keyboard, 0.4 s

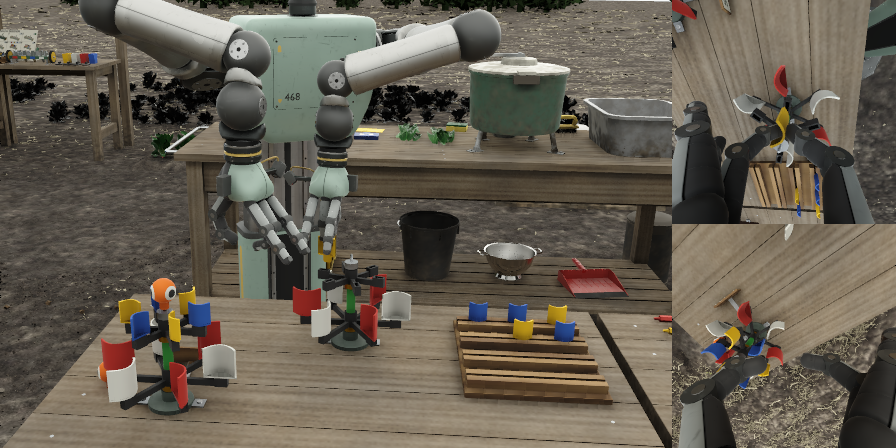R -147 417 1140, -1 100 1, 84 1 -54, 34, tips 0 -27 129, 23 102 129, 0 25 131, -23 101 131. L -13 489 1391, -5 99 -11, 29 12 95, 0, tips 0 10 144, 23 -89 140, 0 -5 146, -23 -78 145. Base. Camera 1550, 0 31 95, 100 -1 0

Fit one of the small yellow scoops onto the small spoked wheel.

L> a6 f8 w3 k2 q6 j1
